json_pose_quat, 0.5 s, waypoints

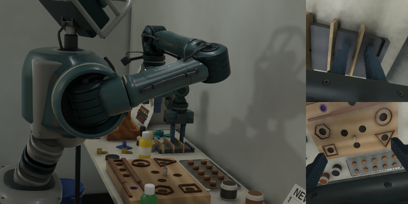R 284 50 258, 0 0 -100, 0 100 0, 110. L 506 399 32, -1 0 -100, 100 -2 -1, 27. Base. Camera -148 -1344 574, 29 93 -21, 96 -29 5
{"right": {"position": [0.284, 0.050, 0.258], "rotation": [0.000, 0.000, -1.000, 0.000], "gripper": 0.110}, "left": {"position": [0.506, 0.399, 0.032], "rotation": [0.004, -0.713, -0.701, 0.004], "gripper": 0.027}, "base": [0.000, 0.000, 0.000]}

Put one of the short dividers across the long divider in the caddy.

{"left": {"rotation": [0.004, -0.712, -0.702, 0.004], "gripper": 0.000}}
